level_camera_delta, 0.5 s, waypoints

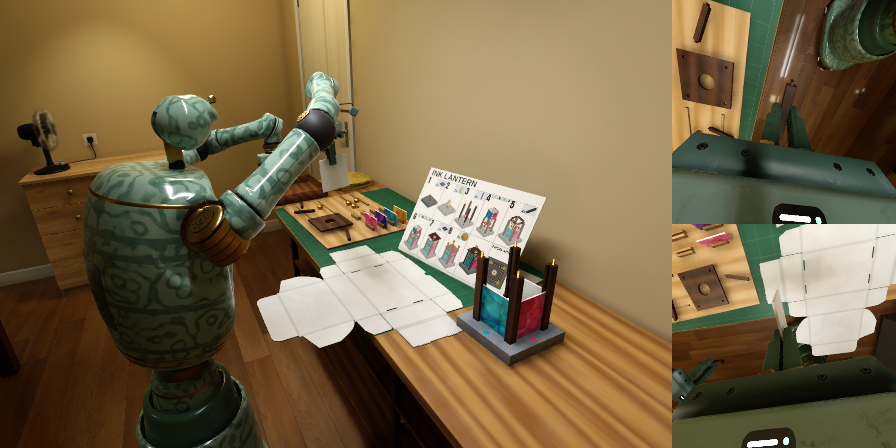R -31 311 1242, 7 100 3, 44 0 -90, 2. L -229 439 1421, 3 100 -9, -90 -1 -44, 11. Base. Camera 660, -2 39 92, 100 6 0

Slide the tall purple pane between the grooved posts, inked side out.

R501500499500500500498 L501500499500500500489 B477369500
